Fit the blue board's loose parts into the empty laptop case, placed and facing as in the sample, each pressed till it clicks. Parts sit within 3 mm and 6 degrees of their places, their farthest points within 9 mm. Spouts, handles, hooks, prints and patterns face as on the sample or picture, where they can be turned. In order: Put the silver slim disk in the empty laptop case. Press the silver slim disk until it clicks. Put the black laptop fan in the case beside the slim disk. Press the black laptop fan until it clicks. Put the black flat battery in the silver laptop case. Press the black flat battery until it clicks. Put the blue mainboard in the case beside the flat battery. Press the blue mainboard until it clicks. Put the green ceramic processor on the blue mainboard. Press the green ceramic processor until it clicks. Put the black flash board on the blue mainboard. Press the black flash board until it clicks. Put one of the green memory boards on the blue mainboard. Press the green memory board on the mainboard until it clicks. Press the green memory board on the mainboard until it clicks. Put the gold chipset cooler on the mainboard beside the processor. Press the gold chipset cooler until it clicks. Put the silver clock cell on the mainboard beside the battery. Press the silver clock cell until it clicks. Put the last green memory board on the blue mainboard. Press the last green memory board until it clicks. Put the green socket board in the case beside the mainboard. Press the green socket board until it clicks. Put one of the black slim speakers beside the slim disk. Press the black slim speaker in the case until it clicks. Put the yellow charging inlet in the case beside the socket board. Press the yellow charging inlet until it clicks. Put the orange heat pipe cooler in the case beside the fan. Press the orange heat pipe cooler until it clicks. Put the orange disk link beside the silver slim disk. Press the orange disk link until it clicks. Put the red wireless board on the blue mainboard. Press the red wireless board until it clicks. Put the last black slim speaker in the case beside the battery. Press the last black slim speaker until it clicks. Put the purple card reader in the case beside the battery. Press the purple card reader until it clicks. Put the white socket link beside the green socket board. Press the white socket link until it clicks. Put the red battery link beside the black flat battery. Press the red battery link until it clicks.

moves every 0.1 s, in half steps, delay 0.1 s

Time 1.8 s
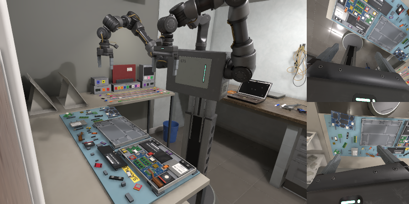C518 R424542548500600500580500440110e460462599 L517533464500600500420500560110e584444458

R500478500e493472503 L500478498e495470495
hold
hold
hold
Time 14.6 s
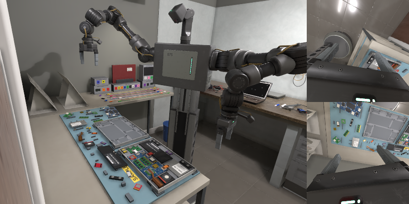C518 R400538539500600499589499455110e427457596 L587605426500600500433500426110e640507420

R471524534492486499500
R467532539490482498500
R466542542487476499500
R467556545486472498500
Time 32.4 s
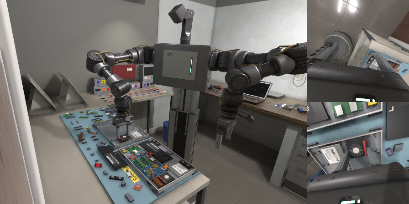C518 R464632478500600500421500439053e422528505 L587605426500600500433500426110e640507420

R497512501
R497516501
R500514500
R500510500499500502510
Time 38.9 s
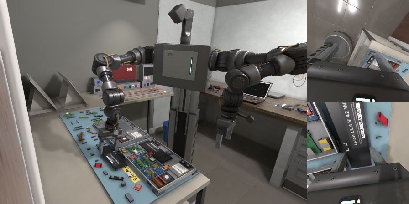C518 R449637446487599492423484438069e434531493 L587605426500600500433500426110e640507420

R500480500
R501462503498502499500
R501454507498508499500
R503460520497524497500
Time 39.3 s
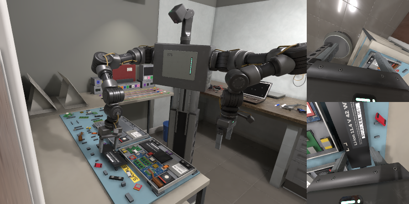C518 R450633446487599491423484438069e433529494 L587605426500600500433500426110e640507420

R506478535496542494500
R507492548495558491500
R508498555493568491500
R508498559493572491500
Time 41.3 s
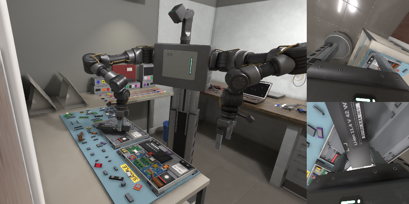C518 R457628499496600497509503600069e410534523 L587605426500600500433500426110e640507420

R509498558501574496500e488504523
R509500558501572496500e488504523
R508500555501568496500e490506526
R506506543501556496500e496510522
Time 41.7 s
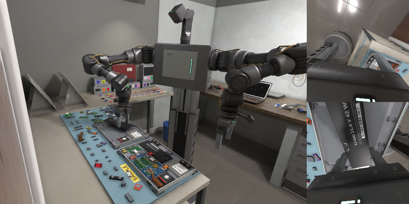C518 R459628511498600499557502582069e407536528 L587605426500600500433500426110e640507420

R503514529501540498500e498514516
R502520516502520501500
R501518507502508501500
R500510500
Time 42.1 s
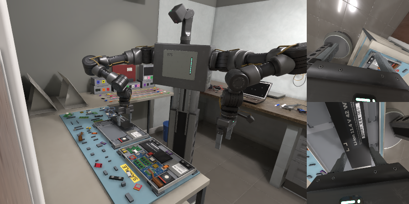C518 R460631517500600500579500562069e406538532 L587605426500600500433500426110e640507420

hold
hold
hold
R502500501499500502500
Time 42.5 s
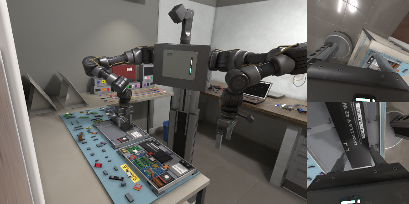C518 R460632517500600500579500561069e406539532 L587605426500600500433500426110e640507420

R502504501
R502512501499500502500
R500516500499500502500
R500514500
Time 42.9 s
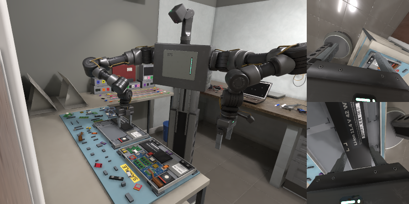C518 R460634517499600499579501561069e407541532 L587605426500600500433500426110e640507420

R500510500499500502510
R502506501500500500503
R502502501
R499492502
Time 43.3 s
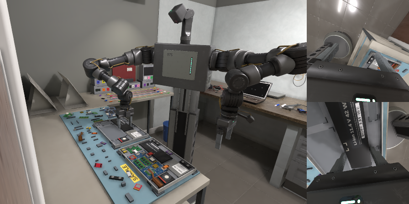C518 R460636517499600499580501561072e407542532 L587605426500600500433500426110e640507420

R497486501
R498486499
R500494500
hold
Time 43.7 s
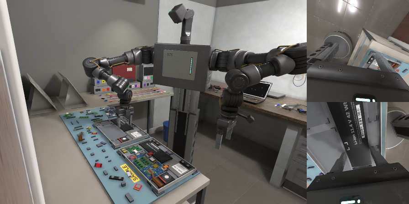C518 R460634517499600499579502561072e407541532 L587605426500600500433500426110e640507420

hold
R495500507500500500482
R487500516
R473500535
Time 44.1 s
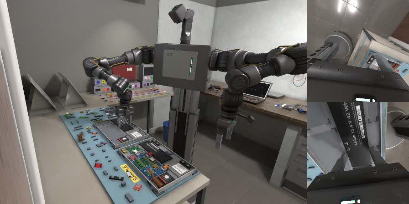C518 R460633518498600499579502561061e407541532 L587605426500600500433500426110e640507420

R464500548
R467500545501500498500
R479500530
R490500513
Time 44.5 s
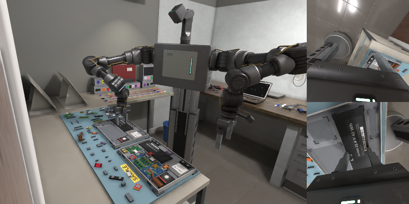C518 R454634526499600499579501561054e402540545 L587605426500600500433500426110e640507420

hold
R499502497
R500506500
R499514502
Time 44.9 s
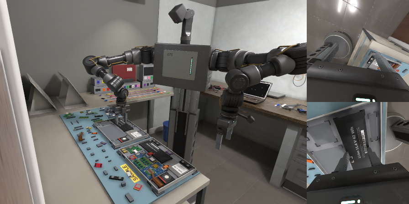C518 R453634527499600500579501561054e401540548 L587605426500600500433500426110e640507420

R499518502
R500524500
R500530500
R500532500
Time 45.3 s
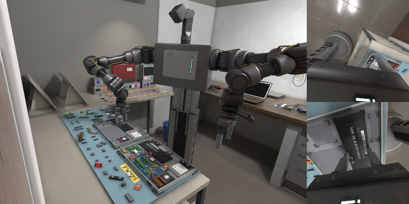C518 R453635527500600500579500561054e401540549 L588605426500600500433500426110e640507420

hold
hold
R500518500
R500508500
R500498500
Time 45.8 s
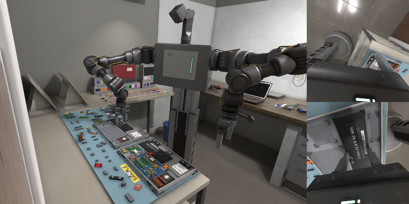C518 R453635527500600500579500561054e401540549 L588606426500600500433500426110e640507420

R499490502499500502476e499488491
R497474507499504502500
R491464516499510502500
R473472541500528500500
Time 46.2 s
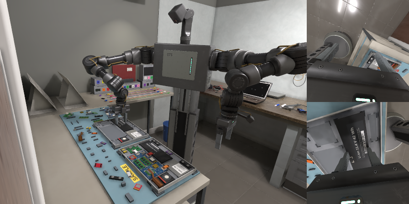C518 R452633527499600500580501560047e401538548 L587605426500600500433500426110e640507420

R452488565500546500500
R434498594500564500500
R424500609500574500500
R418500618500580500500
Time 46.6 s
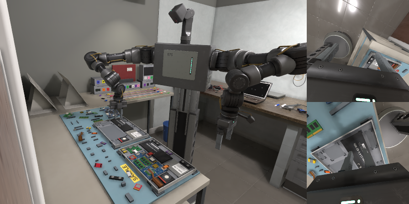C518 R444629539499600500593501535030e398533569 L587605426500600500433500426110e640507420

R420498619501580503500
R420498619501580503500
R419500616501580503500e571460651
R416502617501582503500e575468631
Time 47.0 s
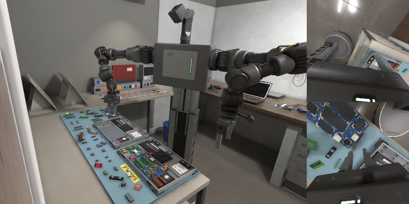C518 R428629563499600501598502481030e406525607 L587605426500600500433500426110e640507420

R419502616499580502500
R421500617499580502500
R426500608500574504500
R442502585500558504500
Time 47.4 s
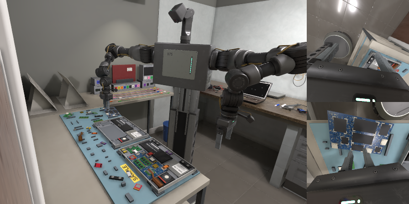C518 R412629586499600502572502431030e421519630 L587605426500600500433500426110e640507419

R457506558501540503500
R477510532502522501500
R489512511
R499508502500502500500
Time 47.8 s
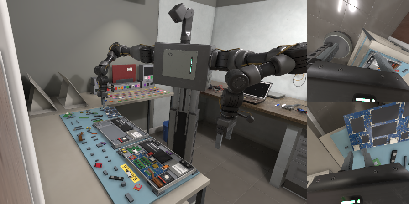C518 R403630599498600503548503412030e426517635 L587605426500600500433500426110e640507419

hold
hold
hold
hold
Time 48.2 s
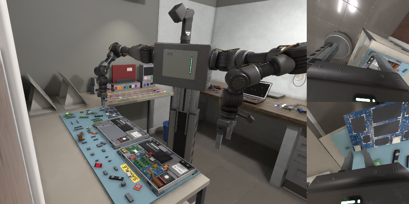C518 R402631600498600503547503412030e425517635 L587605426500600500433500426110e640507419

hold
R500504500
R500510500
R500520500
R500526500e492514493
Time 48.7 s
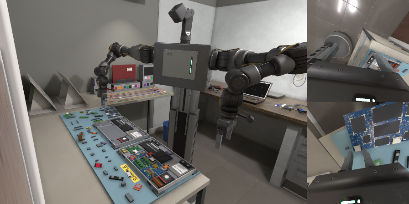C518 R402632600498600503547503412030e425518635 L587605426500600500433500426110e640507419

R500524500499500502500
R499514502
R499506502
hold
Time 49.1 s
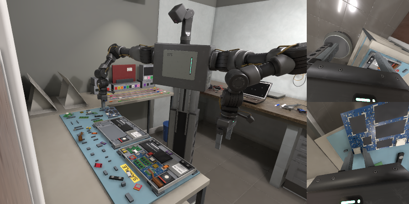C518 R402636600497600503547504412030e424520633 L587605426500600500433500426110e640507420

hold
R501500498500500500481
hold
R502500501
